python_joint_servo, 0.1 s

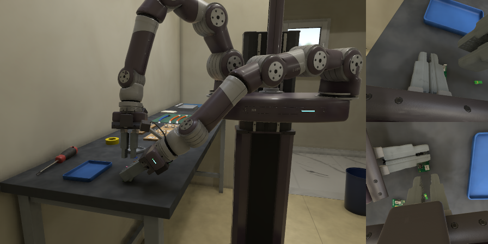R joints 58 25 32 106 53 16 -111, 296 -472 65, 26 1 -97, 4 -100 0, 15. L joints -59 87 2 44 101 24 62, 343 -464 23, 3 -83 -56, -100 -4 1, 5. Torso joints 752. Camera 962 -230 304, -97 -12 -20, -12 99 0
right.servo_j([1.011, 0.428, 0.553, 1.847, 0.917, 0.284, -1.934])
right.gripper.move(0.015)
left.servo_j([-1.036, 1.511, 0.033, 0.763, 1.763, 0.417, 1.078])
left.gripper.move(0.005)
torso.move(0.752)

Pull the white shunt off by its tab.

right.servo_j([0.996, 0.453, 0.635, 1.766, 0.999, 0.266, -2.003])
left.gripper.move(0.000)
